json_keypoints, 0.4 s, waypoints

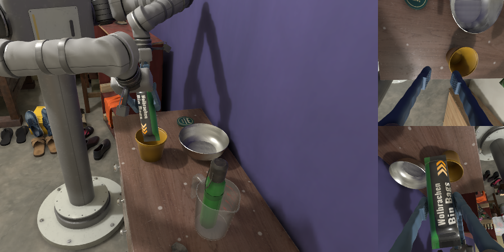R 614 -1 272, -22 54 -81, -75 -63 -21, 49. L 460 132 215, 22 -10 -97, 81 -53 24, 42. Camera 1138 -456 673, -51 66 -56, 75 66 9
{"right": {"points": [641.3, -65.9, 369.4, 640.1, 20.6, 279.4, 588.6, -22.6, 264.9]}, "left": {"points": [433.2, 144.0, 331.2, 485.4, 115.3, 222.5, 434.9, 148.0, 207.3]}}

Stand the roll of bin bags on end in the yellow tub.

{"right": {"points": [619.5, -63.4, 307.0, 604.7, 45.4, 250.0, 550.7, 20.8, 248.1]}, "left": {"points": [433.1, 144.1, 331.2, 485.2, 115.4, 222.5, 434.8, 148.1, 207.4]}}
